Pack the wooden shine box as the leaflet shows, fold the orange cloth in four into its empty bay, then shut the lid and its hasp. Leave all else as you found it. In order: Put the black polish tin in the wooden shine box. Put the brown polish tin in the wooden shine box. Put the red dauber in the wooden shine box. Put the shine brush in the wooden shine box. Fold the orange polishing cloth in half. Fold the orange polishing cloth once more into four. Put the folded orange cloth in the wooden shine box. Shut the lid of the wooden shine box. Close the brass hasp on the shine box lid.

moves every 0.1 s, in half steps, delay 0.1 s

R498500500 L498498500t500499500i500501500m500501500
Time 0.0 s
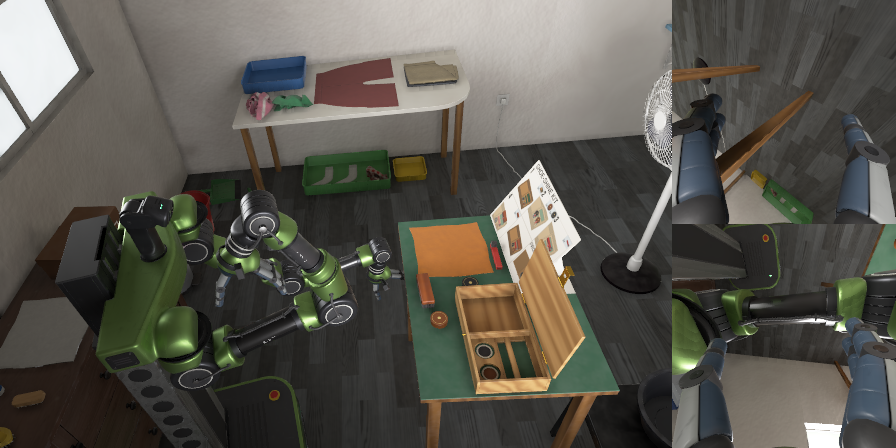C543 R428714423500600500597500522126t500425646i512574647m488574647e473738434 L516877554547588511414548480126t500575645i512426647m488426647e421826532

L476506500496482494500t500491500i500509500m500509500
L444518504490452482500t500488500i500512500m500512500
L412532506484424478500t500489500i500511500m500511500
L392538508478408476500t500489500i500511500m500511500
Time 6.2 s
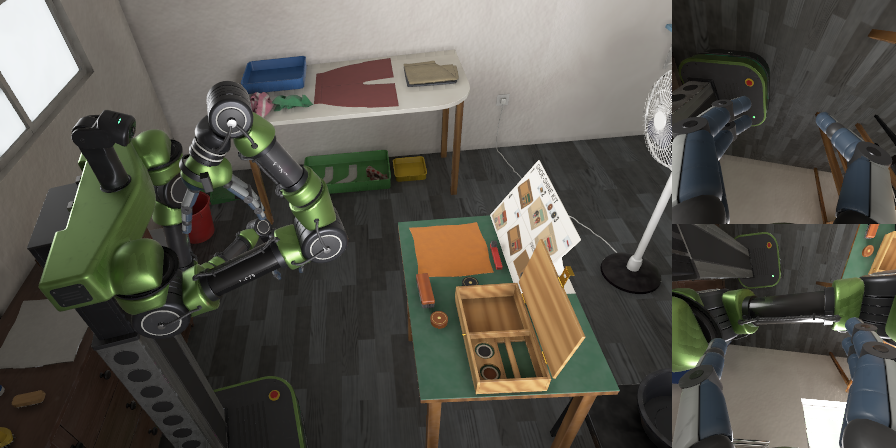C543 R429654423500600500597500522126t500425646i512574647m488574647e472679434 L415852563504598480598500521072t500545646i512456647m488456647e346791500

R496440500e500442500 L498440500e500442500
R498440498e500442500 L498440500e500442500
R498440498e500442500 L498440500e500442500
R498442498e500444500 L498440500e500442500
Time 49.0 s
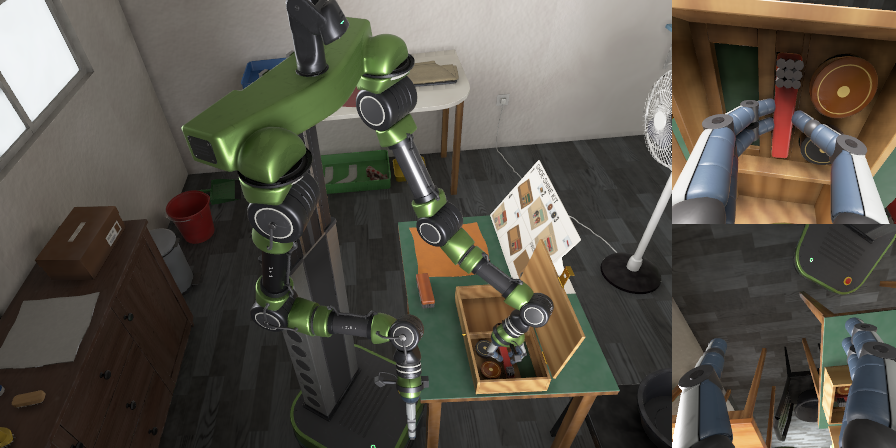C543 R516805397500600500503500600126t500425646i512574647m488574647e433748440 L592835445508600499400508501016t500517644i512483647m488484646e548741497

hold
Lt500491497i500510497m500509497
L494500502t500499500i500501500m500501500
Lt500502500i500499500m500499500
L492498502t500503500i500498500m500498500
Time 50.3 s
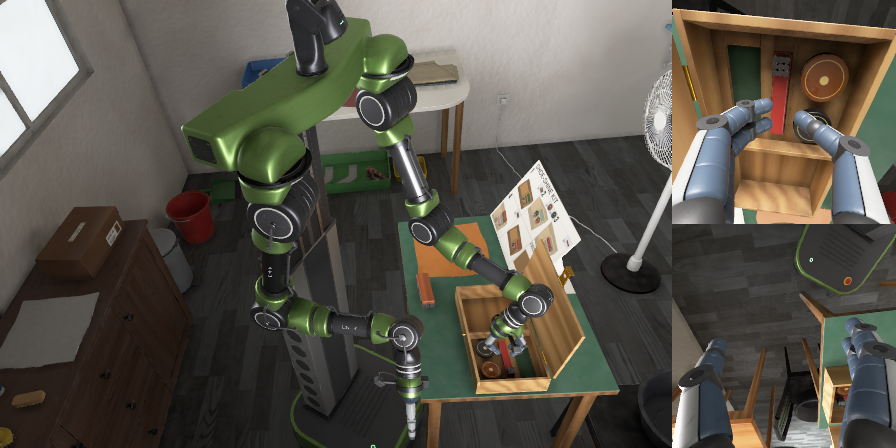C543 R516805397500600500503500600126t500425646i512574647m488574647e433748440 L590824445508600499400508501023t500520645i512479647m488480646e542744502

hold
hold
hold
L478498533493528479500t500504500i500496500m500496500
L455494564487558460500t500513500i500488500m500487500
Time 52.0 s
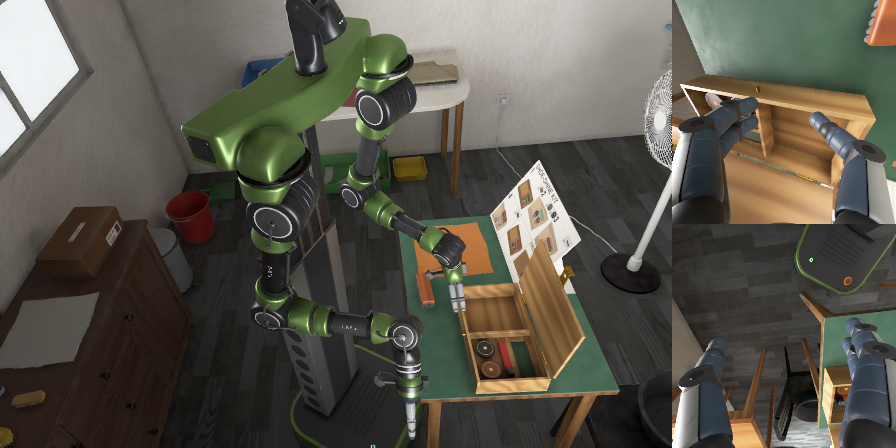C543 R516805397500600500503500600126t500425646i512574647m488574647e434748440 L562817488512594467518531593056t500538645i512464647m488464647e493746548

L441522592526614489500
L441524592528614489500
L441526592530612488500
L439528592531612486500
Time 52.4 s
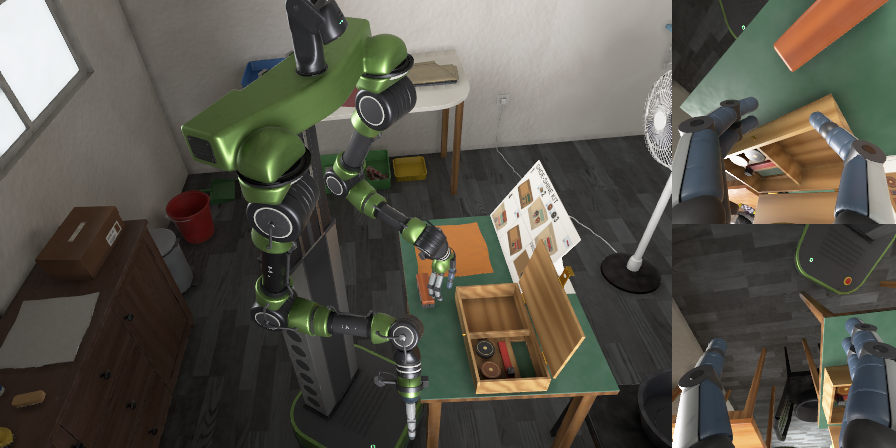C543 R516805397500600500503500600126t500425646i512574647m488574647e434748440 L553821503499597477571517568056t500538645i512464647m488464647e481739557

L439528592533610485500
L441528590531606486500
L455518565524578488500
L473510538
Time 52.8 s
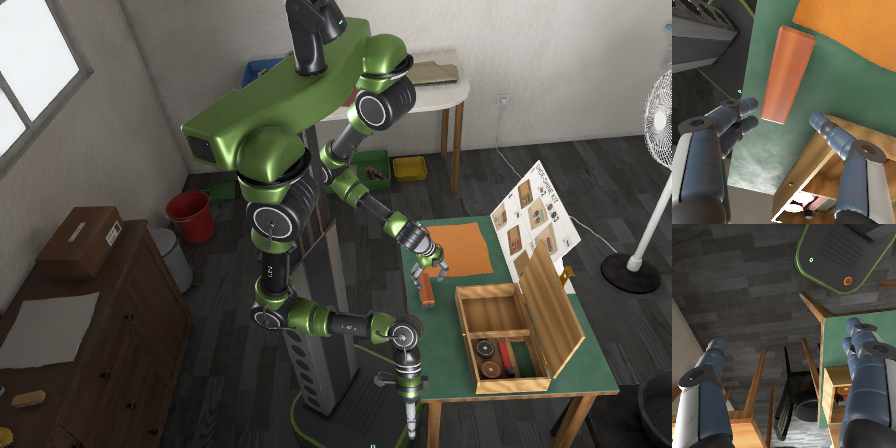C543 R515805397500600500503500600126t500425646i512574647m488574647e434748440 L544825518498600496598503517056t500538645i512464647m488464647e470730564

hold
hold
hold
hold
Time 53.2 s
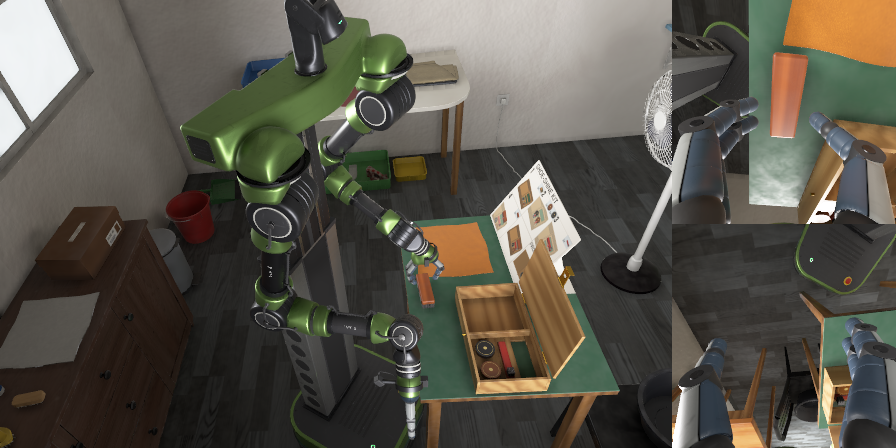C543 R515805397500600500503500600126t500425646i512574647m488574647e434748440 L541826521500600500600500505056t500538645i512464647m488464647e465726565

hold
L500500500
L500502500
hold
hold
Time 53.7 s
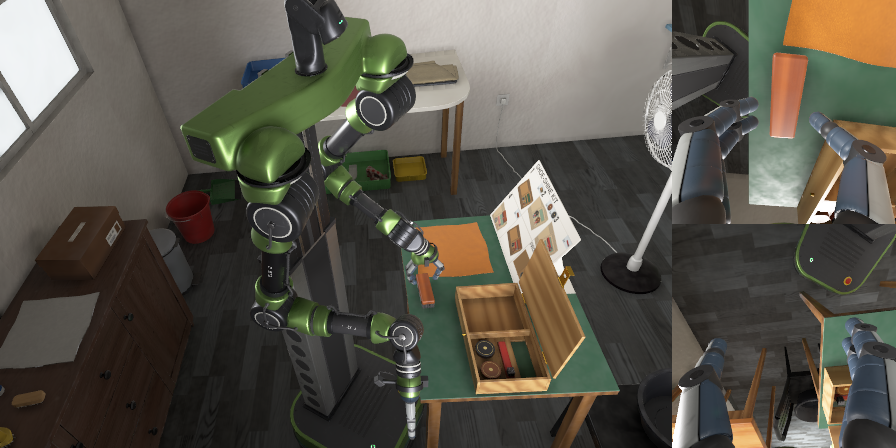C543 R515805397500600500503500600126t500425646i512574647m488574647e434748440 L541826521500600500600500505056t500538645i512464647m488464647e465726565

hold
L503520497
L505540495501500502500
L507550494
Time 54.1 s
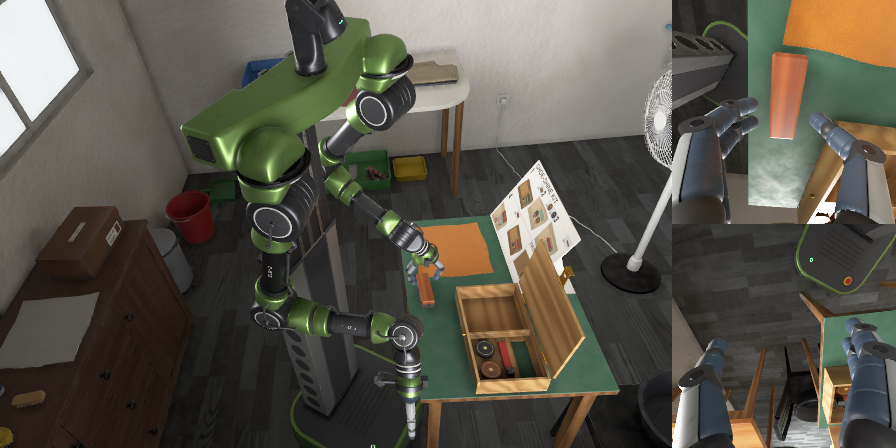C543 R515805397500600500503500600126t500425646i512574647m488574647e434748440 L542827521500600500600500505056t500538645i512464647m488464647e465727564

L505548495t500496500i500504500m500504500
L501544498t500495500i500505500m500505500
L500540500t500495500i500505500m500505500
L500530500t500495500i500505500m500505500
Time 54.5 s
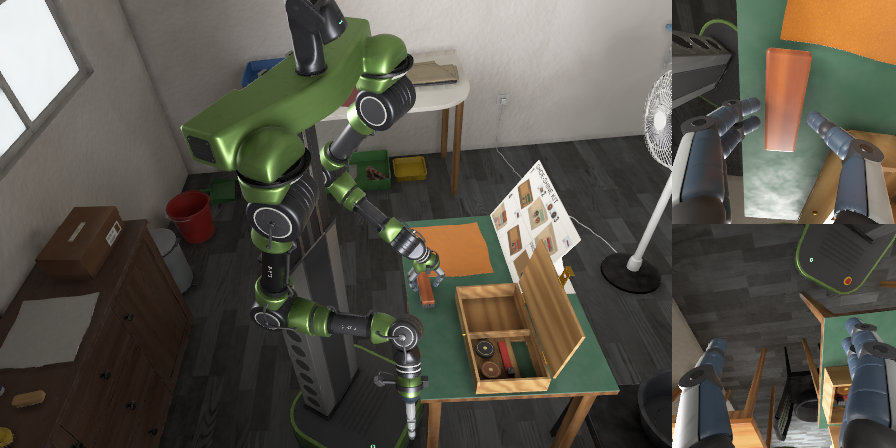C543 R515805397500600500503500600126t500425646i512574647m488574647e434748440 L542835520499600500600501505050t500534646i512467647m488467647e468730562

Lt500495500i500505500m500505500
Lt500495500i500505500m500505500
Lt500495500i500501500m500505500
Lt500496499i500503499m500503499
Lt500488497i500510498m500509498
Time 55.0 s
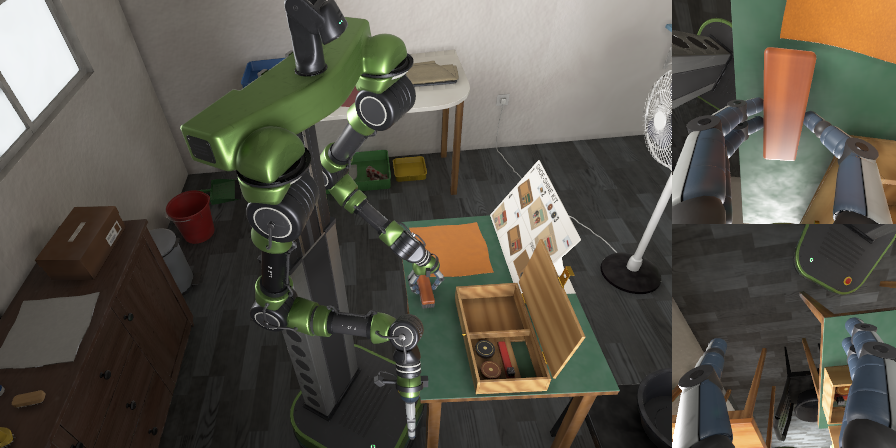C543 R515805397500600500503500600126t500425646i512574647m488574647e434748440 L542838520499600500600501505041t500529646i512471647m488471647e469731561

Lt500481493i500516495m500515495
L500496500t500479492i500518495m500517495
L500472500t500479492i500518495m500518495
L500446500t500479493
L498424501
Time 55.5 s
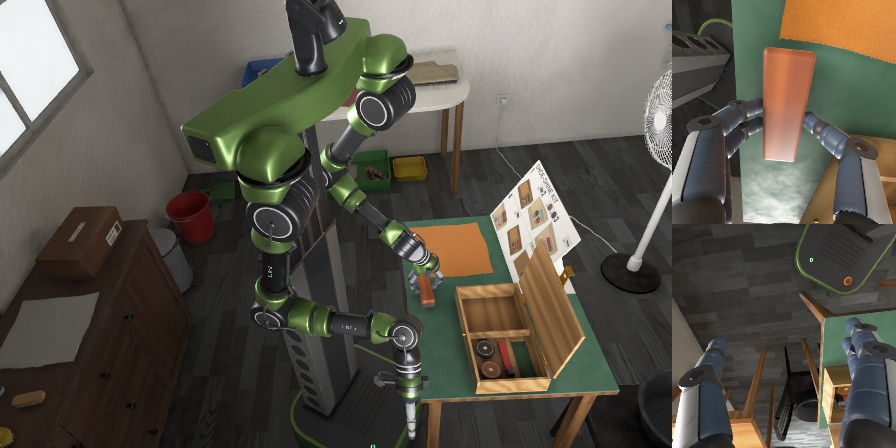C543 R516805397500600500503500600126t500425646i512574647m488574647e434748440 L542836520499600500600501505038t500527644i512472646m488472646e469731561

L498420501
L498440501
L500464500
hold
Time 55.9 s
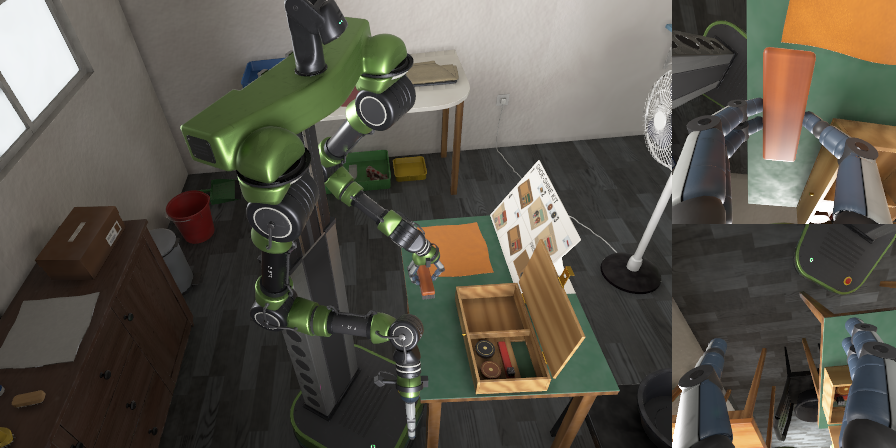C543 R515805397500600500503500600126t500425646i512574647m488574647e434748440 L542825520500600500600500505038t500527644i512472646m488472646e465727564

hold
hold
hold
L526480464498502501500
L549462427497504503500
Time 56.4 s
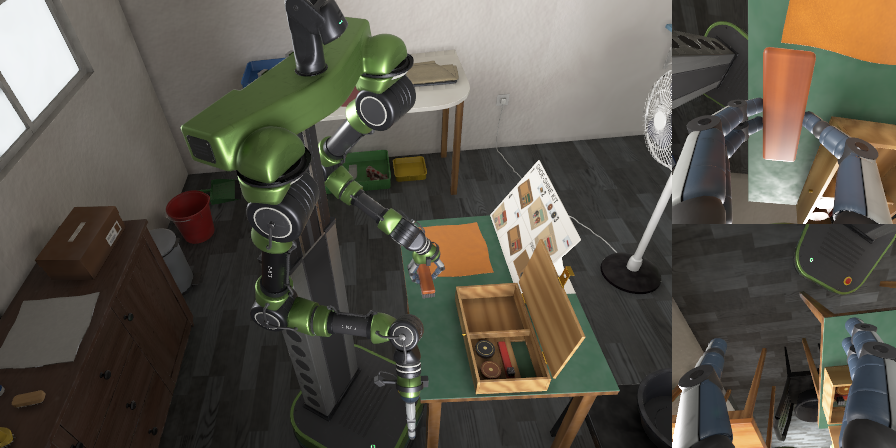C543 R515805397500600500503500600126t500425646i512574647m488574647e434748440 L542824520499600500600501505038t500527644i512472646m488472646e465727564

L574448394496504501500
L583446383499504498500
L586450378
L588456376503504495500
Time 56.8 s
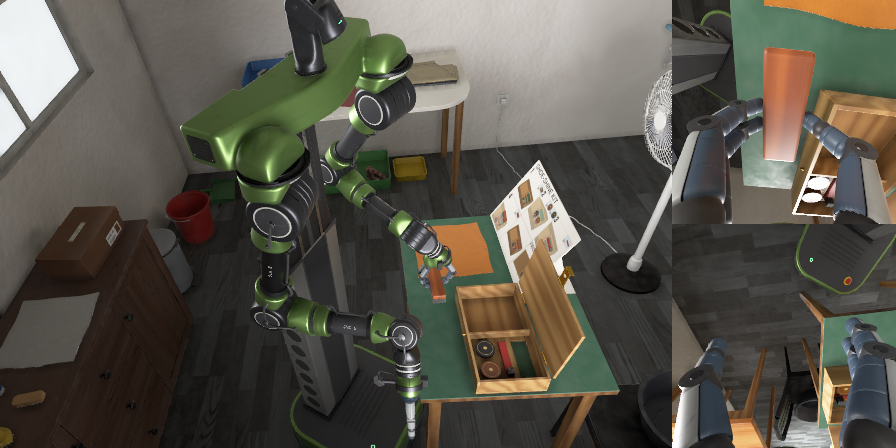C543 R515805397500600500503500600126t500425646i512574647m488574647e434748440 L552818508499600499600501503038t500527644i512472646m488472646e477734565

L589466375503506497500
L591474375503506497500
L596484376504506499500
L599492379506504498500
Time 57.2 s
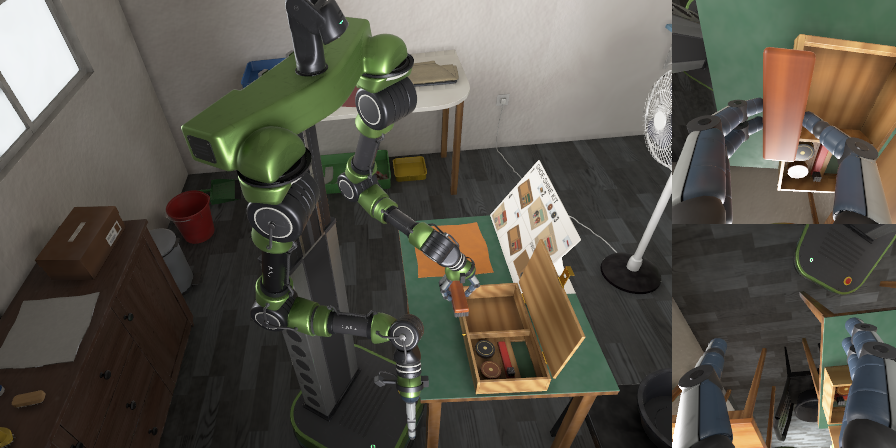C543 R516805397500600500503500600126t500425646i512574647m488574647e434748440 L566812488501600500600499500038t500527644i512472646m488472646e493744553

L601500381507500496500
L604506382508496490500
L602512383506494484500
L597518382503494479500
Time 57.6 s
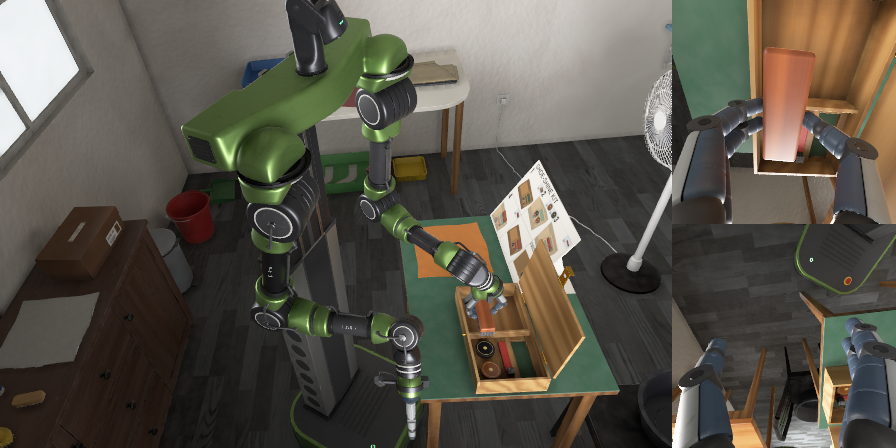C543 R516805397500600500503500600126t500425646i512574647m488574647e434748440 L580812471502600503600498499038t500527644i512472646m488472646e509751534

L593526383496498476500
L587530389492504475500
L562524420
L534512456495506489500
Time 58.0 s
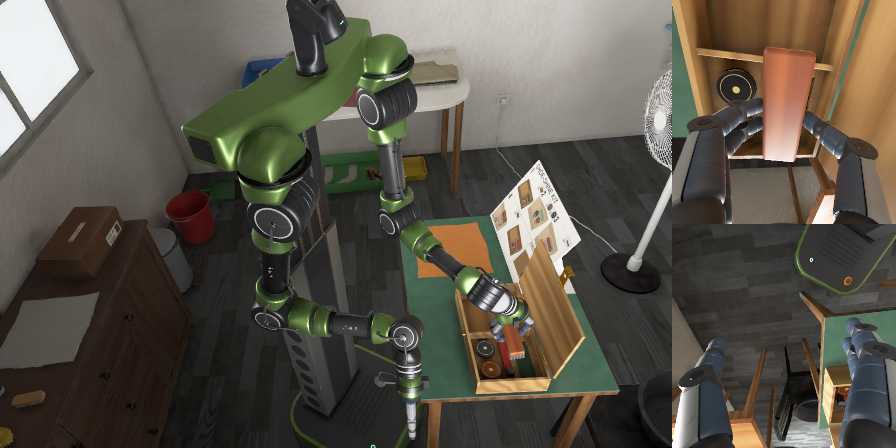C543 R516805397500600500503500600126t500425646i512574647m488574647e434748440 L598816450514599505599486501038t500527644i512472646m488472646e522750517

hold
L501500498
hold
hold
